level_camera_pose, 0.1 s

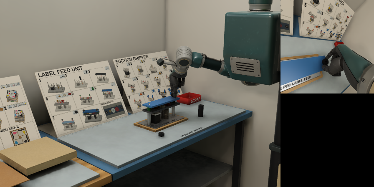R 159 461 1718, -2 100 1, -12 -1 99, 12, tips 15 27 125, 15 65 125, 6 43 74, -10 40 66, -21 39 60. Base. Camera 597, 0 26 97, 100 0 0
R540615680498600501488499599012t500500500i500500500m500500500r500500500l500500500 B500500500

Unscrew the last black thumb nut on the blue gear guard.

R540615680499600500485499599000t501508499i501495499m500501499r500500499l500500499
